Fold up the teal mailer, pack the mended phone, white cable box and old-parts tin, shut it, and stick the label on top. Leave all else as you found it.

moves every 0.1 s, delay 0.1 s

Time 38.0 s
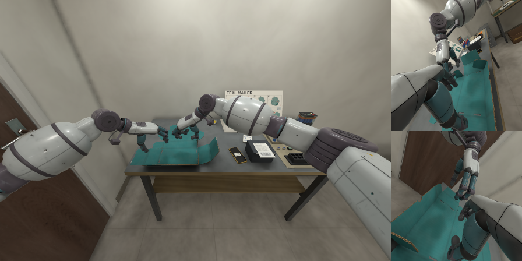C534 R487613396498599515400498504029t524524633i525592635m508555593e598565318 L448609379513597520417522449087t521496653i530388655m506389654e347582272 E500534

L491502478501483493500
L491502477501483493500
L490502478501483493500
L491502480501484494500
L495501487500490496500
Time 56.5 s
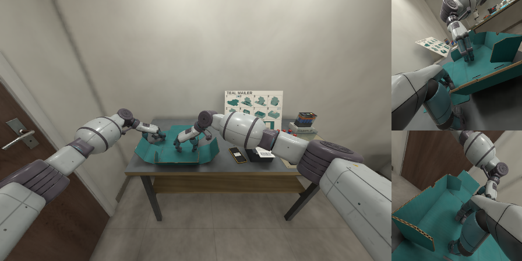C534 R486634396499599515400499504059t522519653i530597654m506598654e596575317 L437638419519598504404519482028t525476633i525408635m508446593e383584307 E500534

L509503502
Rt501500500i501503500 L506503502
Lt500499500
Ri501504500 Lt500499500
Ri501505501
hold
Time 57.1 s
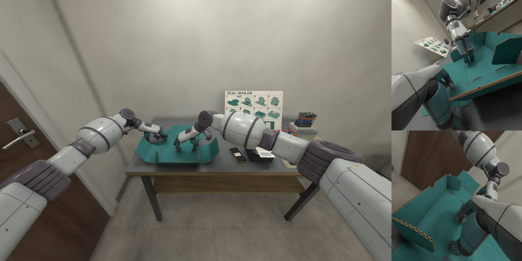C534 R486634396499599515400499504059t522518653i530596654m506598654e596575317 L440638419518598504403519482030t524477633i525408635m508446593e384585308 E500534

L504502502t500498500
L504500502
Ri501505500 L504498502500500498500
Ri501506500 L504495502t500497499
L505492502500500497500
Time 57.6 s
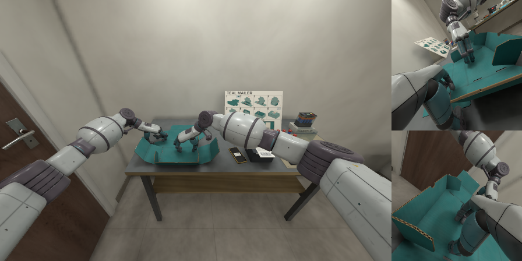C534 R486633396499599515400498504059t522518653i530597655m506598654e596575317 L440637419519598504404519482030t524477635i525408635m508446593e384585307 E500534

L506489502500500497500t500496498
L508488502500500496500
L511488503500500496500t501496497e498496500
Ri500506501 L515492503500500497500t501496497
L520498502
